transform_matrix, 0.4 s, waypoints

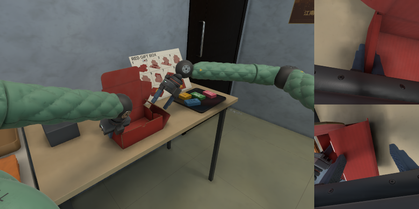R 790 -157 86, 16 62 -77, 1 -78 -63, 89. L 801 107 22, 50 2 -87, 0 -100 -2, 9. Base. Camera 197 340 485, 69 -56 -46, -64 -77 -2
right matrix: 0.987 0.013 0.162 0.790 -0.092 -0.779 0.620 -0.157 0.135 -0.627 -0.768 0.086; gripper: 0.089
left matrix: 0.865 0.004 0.501 0.801 -0.006 -1.000 0.019 0.107 0.501 -0.019 -0.865 0.022; gripper: 0.009
base: 0.000 0.000 0.000

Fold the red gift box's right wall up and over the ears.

right matrix: 0.975 0.016 0.222 0.795 -0.124 -0.792 0.598 -0.102 0.185 -0.611 -0.770 0.077; gripper: 0.062
left matrix: 0.848 0.009 0.530 0.803 -0.009 -0.999 0.031 0.108 0.530 -0.032 -0.847 0.016; gripper: 0.008
